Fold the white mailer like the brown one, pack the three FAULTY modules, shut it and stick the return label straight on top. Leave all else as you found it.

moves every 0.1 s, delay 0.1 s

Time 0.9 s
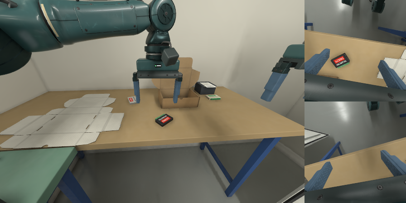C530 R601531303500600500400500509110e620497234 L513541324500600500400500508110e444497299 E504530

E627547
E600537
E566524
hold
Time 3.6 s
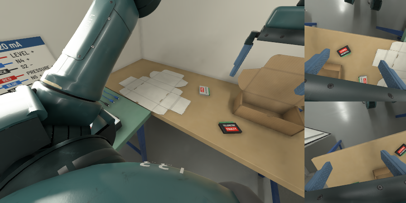C543 R626524234500600500424500564110e601491167 L566534301499600500423500564110e495492321 E539543

R500486500e501483498 L500486500e500482502
R500492500e502488498 L500492500e500487502
hold
hold
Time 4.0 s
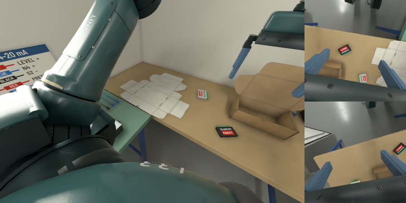C543 R626526234500600500424500564110e602492167 L566536301499600500423500564110e495492321 E539543

R500499500
hold
hold
L500499500 B501500503
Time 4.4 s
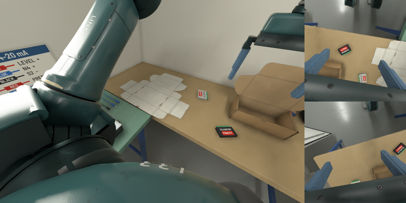C543 R626526234500600500424500564110e602492167 L566536301499600500423500564110e495493321 E539543

B505498511
B512496525
B518494539
B523492551
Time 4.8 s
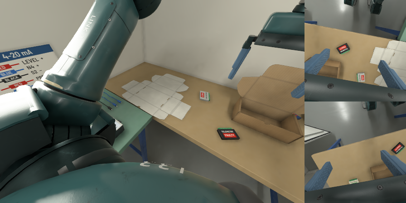C543 R626526234500600500424500564110e602492167 L566536301500600500423500564110e495492322 E539543

B528490559
B532490567
B533490571
B533490573
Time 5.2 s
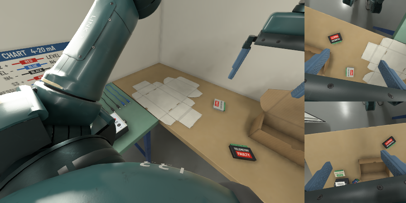C543 R626526234500600500424500564110e602492167 L566536301499600500423500564110e495492321 E539543

B534489573
B532490568
B529491561
B523492551
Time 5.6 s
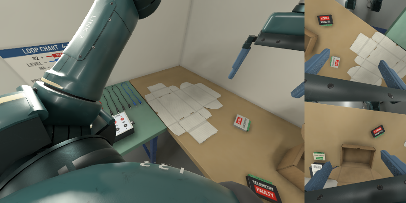C543 R626526234500600500424500564110e601492167 L566536301499600500423500564110e495492321 E539543

B518494541
B512496528
B507498514
hold
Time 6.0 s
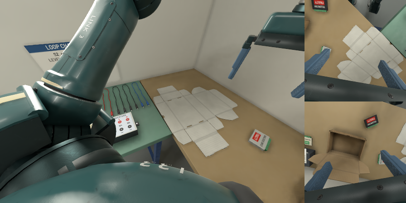C543 R626526234500600500424500564110e601492167 L566536301499600500423500564110e495492321 E539543

hold
hold
hold
hold
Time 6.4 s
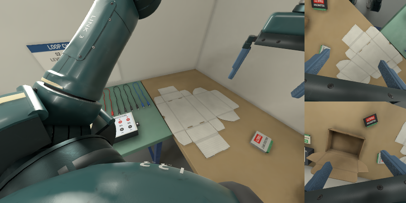C543 R626526234500600500424500564110e602492167 L566536301499600500423500564110e495492321 E539543

E497501
E479508
E450518
E422527
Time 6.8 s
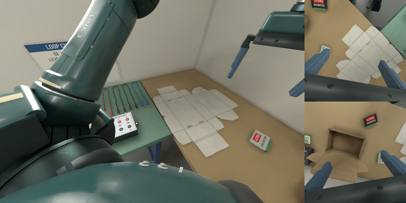C543 R625526237500600500422500563110e603492169 L565536303499600500422500562110e493492321 E538543

E411530
E424526
E452516
hold
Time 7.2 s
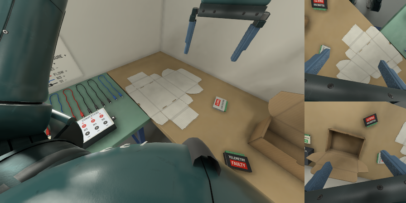C550 R616524279500600500406500534110e617490207 L537534321499600500406500533110e464490315 E518550

hold
hold
hold
hold
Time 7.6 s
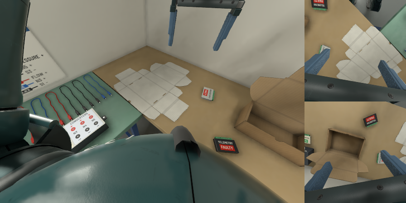C551 R612523288500600500403500526110e619489217 L530533324499600500403500526110e457490312 E514552

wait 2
R501501499500501500500
R504502497500503500500
R508503494501506501500
R511504491501509501500
R513507489501512501500e504508486
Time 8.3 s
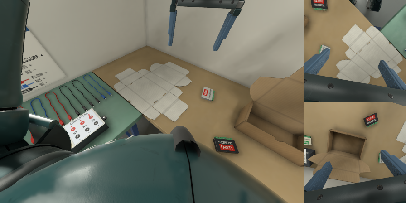C551 R614524287500600501405500531110e620491215 L530533324500600500403500526110e457490311 E514552

R515510487501515502500e504509483
R516513485502517503500e506514481
R516516485502518504500e508518481
R515519485501519505500e509522483
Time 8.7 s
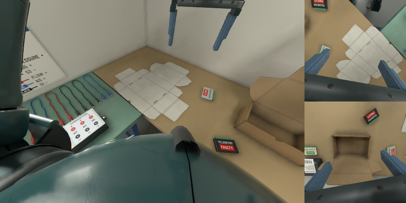C551 R620529281497600503414496550110e622496208 L530533324500600500403500526110e457490312 E514552

R513523486500520505500e509525484
R509527488500520506500e509527485
R505529491499519507500e510530488
R501531494499519507500e510533492
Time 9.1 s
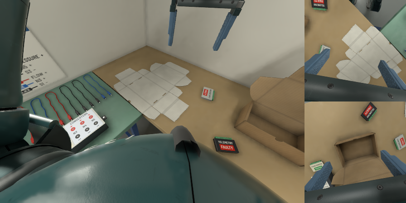C551 R625539275490599507433488573110e626507200 L530533324500600500403500526110e457490312 E514552

R496533499498518508500e509533495
R490534504498516508500e510535503
R484532508497514507500e510536507
R479530512496513506500e509532513
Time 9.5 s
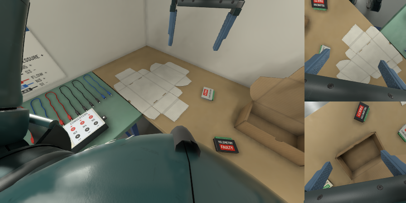C551 R624553275480598509457483589110e630522199 L530533324500600500403500526110e457490312 E514552

R475527515496511506500e509528518
R471524518496510504500e507527522
R468520519496508502500e507524526
R466516518496507501500e504518528 Le500498500
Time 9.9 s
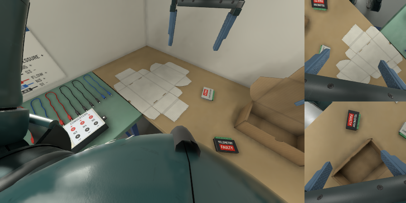C551 R613565282474596507474486596110e634535206 L530533324500600500403500526110e457490312 E514552

R467512518497506500500e503511529 Le500499499
R467509517498504498500e502507531
R468507515498504496500e501504531
R471505512498504495500e500498529
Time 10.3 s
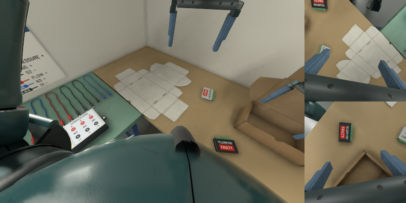C551 R599571290475597505482491598110e636541219 L530533324499600500403500526110e457489311 E514552

R474504510498503495500e499495527
R477502508499503495500e498493525
R480502507500502494500e498492522
R484501505501502494500e498493518
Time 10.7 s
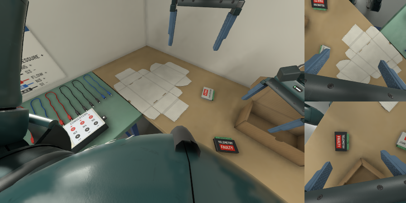C551 R587572295484599503487495599110e635539231 L530533324499600500403500526110e457489311 E514552

R487501503501502495500e497492515 Le501499500
R490501503500502496500e498492511
R493500502500502496500e497493511
R496500501e498494506
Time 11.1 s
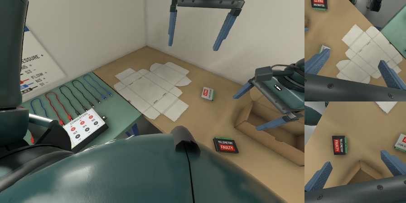C551 R581573297492600505490495599110e634535239 L530533324499600500403500526110e457489311 E514552

R498500500500500499500e499498503
hold
R500500500
hold
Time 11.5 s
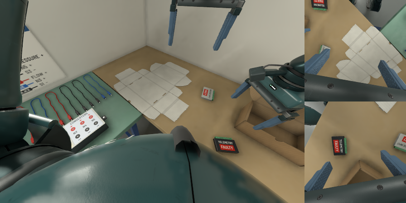C551 R580572297495600505491495599110e633534241 L530533324499600500403500526110e457489311 E514552

hold
R474505499499512500460 L503507537512503491460
R448510498498524499460 L505513572525506483460
R440512497498529499460 L502511581528508482460e469513511
R445511494498530500463 L501504574530510484462e470512508
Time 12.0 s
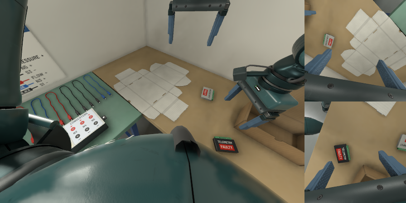C551 R569575297496600504508496600097e630534250 L531536339512598517405507530098e452492314 E514552

R451510493498532501500 L502495569534514486500e469513507
R454508496499534501500 L500487568538518488500e467515506
R455508501498537502500 L498481561541521491500e467516505
R456508505498539502500 L498477548543523494500e468517503
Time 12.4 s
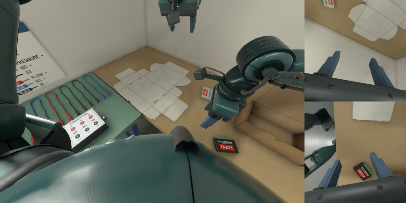C551 R547579295498600504553498585061e620533269 L532535370540574554416507553062e439498318 E514552

R456507509498543502500 L500474532544526497500e469518502
R457506514497546502500 L499474518543526501500
R457506519497548503500e461498527 L498479505542525504500
R458507523498549502500e460497524 L498485495540524507500
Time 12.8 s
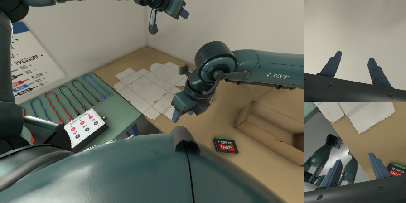C551 R528582299496600503593502537060e604532285 L532524385567531568440469574060e426505319 E514552

R459507526498550502500 L497492487538524510500
R460507527498550502500 L496500482537524512500
R462507527499549502500 L493510478536524514500
R468509525500543501500 L489519477535524517500
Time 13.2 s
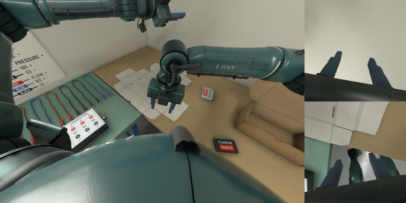C551 R509586310495600503593506464060e586532294 L531520380587506549473423558060e416515319 E514552

R485520518500526501500 L484532475536525522500
R503533512500509501500 L478543476536526525500
R512539509 L471552481532525527500
R512538508 L464557487527523529500
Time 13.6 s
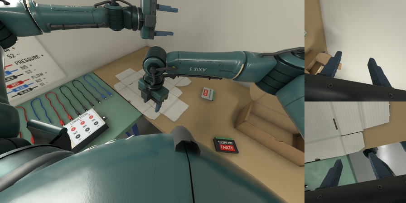C551 R502594318495600505571507430060e578537297 L524534370597516518514402511060e410517316 E514552

R507524505 L457558492523521530500
L452555497519519529500
L446553501516518530500e496499497
L439551505513516532500e494506498
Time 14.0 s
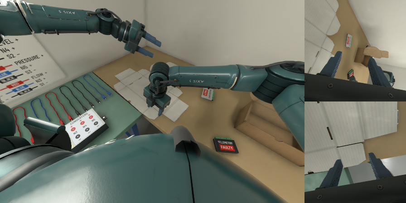C551 R505605320495600505571507430060e580542296 L505558366585553501550420465060e407514313 E514552

L436546507510514531500e494508498
L436538508508512530500e495506498
L432531508505511530500e496505499
L429525508503510530500e496506499
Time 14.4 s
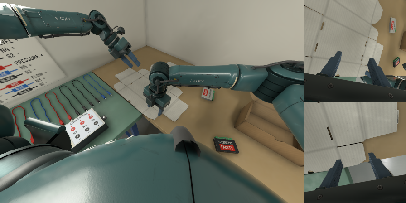C551 R505604320495600505571507430060e580542296 L478578369553585497567456441060e404517312 E514552

L427519506501508530500e497504499
L432515506500506529500e499503500
L461522508500503518500e506505506
L493534511500501507500e513511512
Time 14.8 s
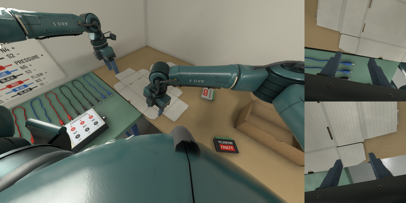C551 R505604320495600505571507430060e580542296 L447587372511599495571489431060e402519312 E514552

L509540512
L510537511500500500500
L506523507
hold
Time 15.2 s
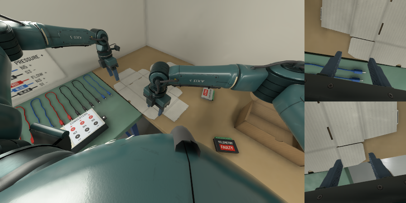C551 R505604320495600505571507430060e580542296 L446603377504600495571493430060e409525317 E514552

hold
hold
R500514500 L502515497
R499527500 L503530494
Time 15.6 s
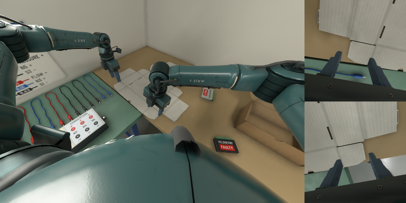C551 R505604320495600505571507430060e580542296 L447605377505600495571493430060e409526318 E514552

R499527501 L503529495
R499517501 L502518498e500514502
R500508500 L501509500
hold
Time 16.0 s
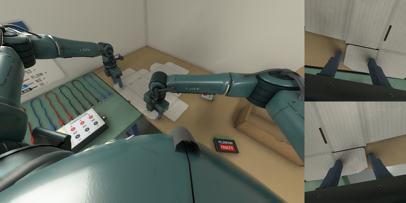C551 R505613321495600505571507430060e579547296 L448615376505600495571493430060e410532319 E514552

hold
R498502502 L501501499
R496500503 L502500497
R494499506 L505500495
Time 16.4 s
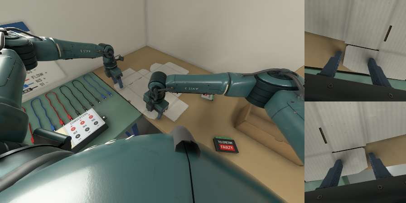C551 R504614321496600505571506430060e578547297 L448615376505600496571494430060e409532319 E514552

R493499506 L506500494
R496498504 L505499496
R496496504 L505497497
R496490504 L506491496
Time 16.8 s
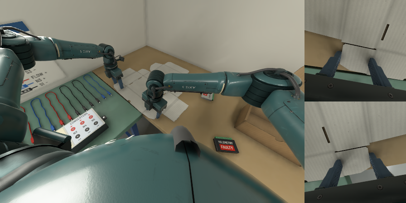C551 R503613322496600504571505430061e576547297 L449615374504600496571494430061e409532318 E514552

R495484505 L507486495
R493481507 L508483493
R493483507 L509485493
R499498501 L503501499
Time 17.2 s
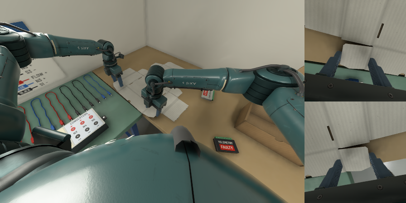C551 R502608323496600503571505430062e576544298 L450610374503600497571495430061e408529318 E514552

R505515495 L496517505
R505519495 L496521505
R502513499 L499513501
R498504502 L501504498
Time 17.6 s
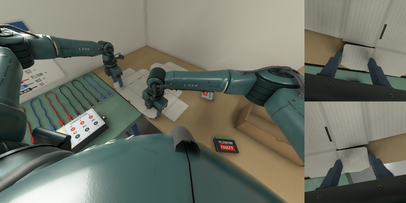C551 R503611321495600505571507430060e578546297 L449613375504600495571493430060e409531318 E514552

R496497503501499500500 L503497497
R495486505504500503500 L505487495496500496500
R492477508507500507500 L509478492493500492500
R487474513509500509500e508488499 L514475488492500491500
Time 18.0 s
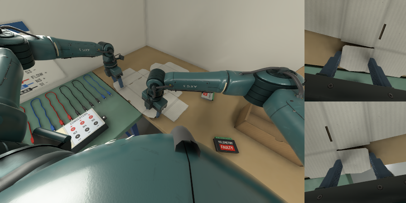C551 R503610322494600507571509430061e578546297 L450612374506600494571491430061e408531318 E514552

R483476517509500510500e503490500 L518477483491500491500
R479480521508500509500 L521482480491500492500
R477486523507500508500 L523487478492500492500
R476495523507500507500 L524496477493500493500
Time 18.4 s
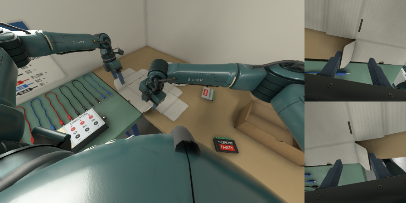C551 R496600329482597518569526432060e579542297 L456602368518597482569474432060e407529317 E514552

R478505522507500507500 L522505478494500493500
R482514518506500506500 L519514482494500494500e502506502
R486520513505500505500 L514520487494500494500
R491521507505500504500 L509522492496500495500
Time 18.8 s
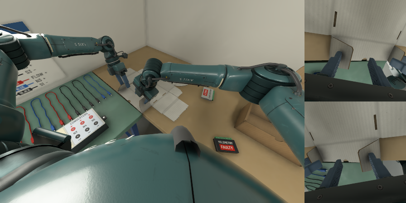C551 R487601338472592527566539435060e573545298 L466604358528592473566461435060e406531317 E514552

R497518502 L503518498
R507500493500500494500 L493499507507500501500
R515484486497501484500 L484484515516499504500
R518487482495502477500 L479488518522498506500
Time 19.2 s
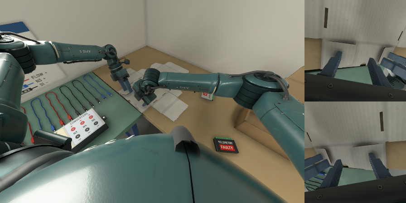C551 R486607339473591531566541437060e572548298 L467609357531591473564459435060e406534317 E514552

R518500480495503475500 L478501518525497506500
R517512482495504474500 L480513517526496505500
R514517485496504475500 L483517514524496504500
R508512490498503485500 L490511507515497502500
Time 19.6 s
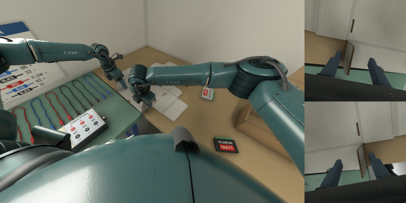C551 R493606331508597524572511432060e561541300 L458608365524597509570490429060e396530309 E514552

R503504496500501495500
L501500501
hold
hold
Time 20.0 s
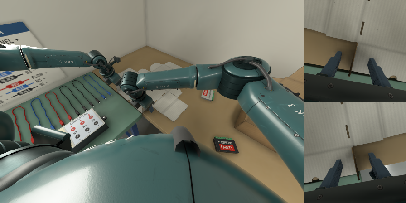C551 R496609328522595523571500430060e555541300 L456611367522595522572500430060e393531307 E514552

hold
R499500501500500500460 L499500501500501500460
R498500502500501500460 L498500503500501500460
R498500502500501500460 L499500502500500500460
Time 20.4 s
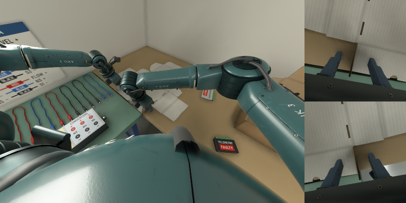C551 R495609329522595523571500430053e555541300 L456611367522595522571500430055e393531307 E514552

R499500501500500500460 L500500501500500500460
R500500500500500500461 L500500500500500500460
L500500500500500500467
hold
